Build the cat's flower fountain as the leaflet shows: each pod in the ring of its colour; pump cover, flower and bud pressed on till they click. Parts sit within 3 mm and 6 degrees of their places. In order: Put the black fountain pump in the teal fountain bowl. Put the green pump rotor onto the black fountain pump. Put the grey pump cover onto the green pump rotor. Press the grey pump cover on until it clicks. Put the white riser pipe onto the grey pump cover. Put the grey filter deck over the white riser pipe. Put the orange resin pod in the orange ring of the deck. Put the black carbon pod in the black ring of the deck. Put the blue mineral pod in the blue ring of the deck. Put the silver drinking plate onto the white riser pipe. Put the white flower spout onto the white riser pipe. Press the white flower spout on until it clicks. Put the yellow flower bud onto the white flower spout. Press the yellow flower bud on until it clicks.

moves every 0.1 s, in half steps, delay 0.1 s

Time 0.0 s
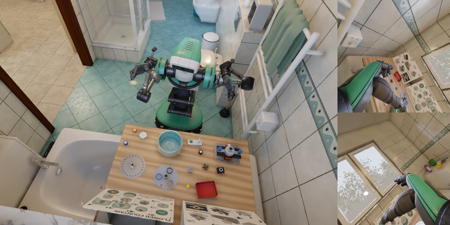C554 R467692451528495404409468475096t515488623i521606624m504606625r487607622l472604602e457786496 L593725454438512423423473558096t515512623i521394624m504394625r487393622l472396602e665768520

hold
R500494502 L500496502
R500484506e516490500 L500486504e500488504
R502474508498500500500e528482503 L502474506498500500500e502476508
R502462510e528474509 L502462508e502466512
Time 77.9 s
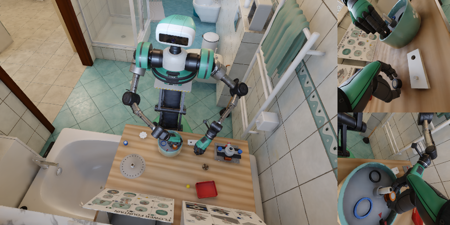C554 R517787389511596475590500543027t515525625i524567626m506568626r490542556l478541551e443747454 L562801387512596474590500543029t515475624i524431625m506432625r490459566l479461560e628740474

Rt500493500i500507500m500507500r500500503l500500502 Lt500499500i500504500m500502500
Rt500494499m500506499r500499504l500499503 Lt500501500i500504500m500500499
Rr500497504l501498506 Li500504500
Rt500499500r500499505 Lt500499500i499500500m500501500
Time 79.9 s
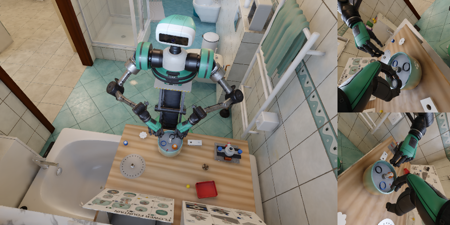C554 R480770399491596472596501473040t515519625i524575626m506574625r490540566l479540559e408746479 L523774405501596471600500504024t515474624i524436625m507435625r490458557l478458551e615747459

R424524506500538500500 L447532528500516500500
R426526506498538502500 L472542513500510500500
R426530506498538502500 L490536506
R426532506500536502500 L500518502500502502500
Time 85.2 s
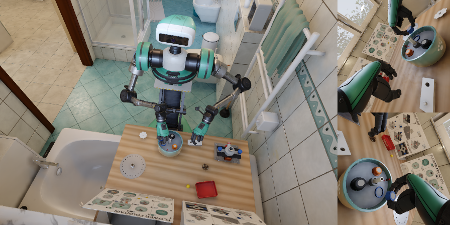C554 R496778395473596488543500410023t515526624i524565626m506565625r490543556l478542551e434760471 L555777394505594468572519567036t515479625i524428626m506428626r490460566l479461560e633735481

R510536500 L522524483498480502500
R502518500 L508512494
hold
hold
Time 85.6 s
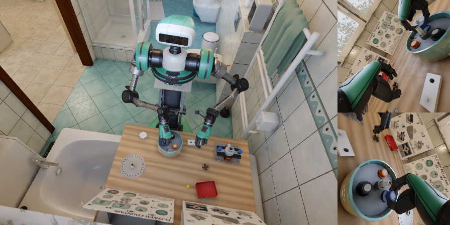C554 R499784395473596487543500410023t515526624i524565626m506565625r490543556l478542551e437761472 L559781391508594468563521575036t515479625i524428626m506428626r490460566l479461560e631739484

R498502500500500496500 L500500500500500500500
R498506500500500494500
R498510500
R500510500500500498500
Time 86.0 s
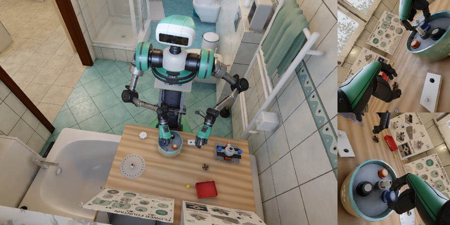C554 R498785395476596487543499410023t515526624i524565626m506565625r490543556l478542551e436762473 L559781391508594468563521575036t515479625i524428626m506428626r490460566l479461560e631739484

R500512500t503513497
R500512500
hold
R500502500t502511498i498492498m500496499
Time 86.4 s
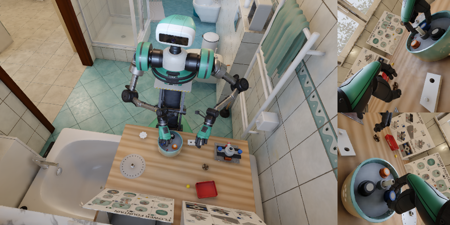C554 R498787395476596488543499410023t516526624i525565626m506565625r490543556l478542551e436762474 L559781391508594468563521575036t515479625i524428626m506428626r490460566l479461560e631739484

Rt502509498i498493498m500497499
hold
Rt501507499i499495499m500498500
Rt500503500i500498500m500499500
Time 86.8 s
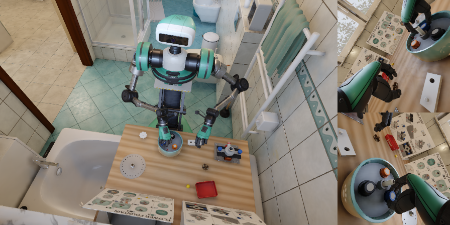C554 R498787395476596487543499410024t516526625i524565626m507565625r490543556l478542551e436762474 L559781391508594468563521575036t515479625i524428626m506428626r490460566l479461560e631739484

Rt499500500i500501500m500501500
Rt500499500i500501500m500501500
Rt500498500i500502500m500502500
Rt500498500i500502500m500503500
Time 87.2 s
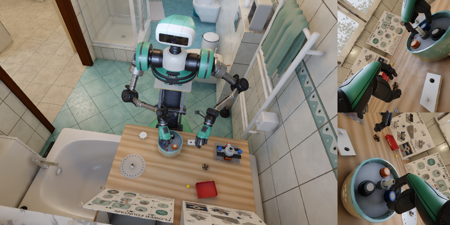C554 R498787395476596487543499410027t516524625i524566626m507566625r490543556l478542551e436762474 L559781391508594468563521575036t515479625i524428626m506428626r490460566l479461560e631739484

Rt500495500i500507500m500506500r500499501l500499501
Ri500508500m500507500r500499502l501497503
Rt500497499i500505499r500500505l501497504
Rr500499504l500500504
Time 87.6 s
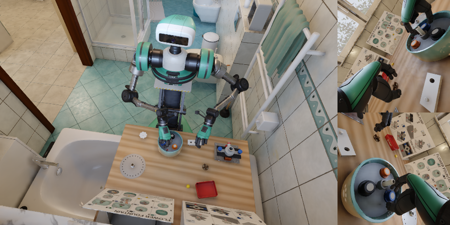C554 R498787395476596487543499410039t515520625i524574626m507573625r490542557l478540553e436762474 L559781391508594468563521575036t515479625i524428626m506428626r490460566l479461560e631739484

Rr500499507l500500503
hold
R500496502r500499504l501500502
R504476504r500500502
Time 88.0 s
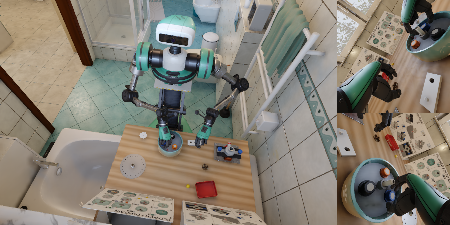C554 R498787395476596487543499410040t515519624i524574625m507574625r490540565l478540556e436762474 L559781391508594468563521575036t515479625i524428626m506428626r490460566l479461560e631739484

R502456500500498500500l501500502
R473454481500490502500
R439464462500484502500
R419484450500482502500l500499501
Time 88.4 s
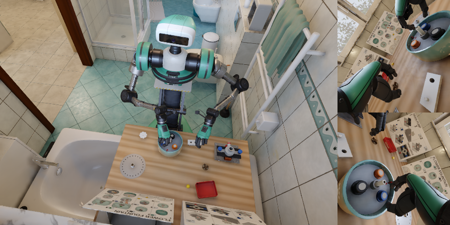C554 R493778391476596486549499413040t515519624i524574625m507574625r490540566l479540558e432759472 L559781391508594468563521575036t515479625i524428626m506428626r490460566l479461560e631739484

R412502445500482502500
R410514445500482502500
R412520445498482500500
R414526446498482500500
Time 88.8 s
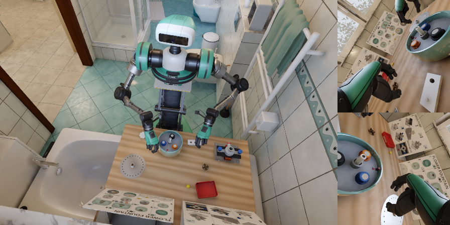C554 R474781379477596482561500421040t515519624i524574625m507574625r490540566l478539559e422753472 L559781391508594468563521575036t515479625i524428626m506428626r490460566l479461560e631739484

R414530446498482502500
R416536446498482502500
R421540450498482502500
R437542460498486500500
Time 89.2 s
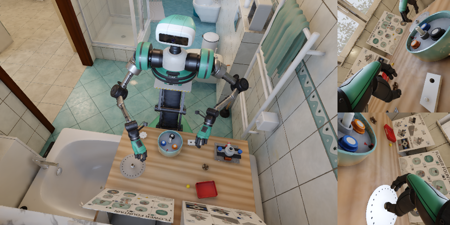C554 R458787368478595479570500429040t515519624i524574625m507574625r490540566l478539559e419750471 L559781391508594468563521575036t515479625i524428626m506428626r490460566l479461560e631739484

R457540471498490500500
R480524485
R494508496
hold
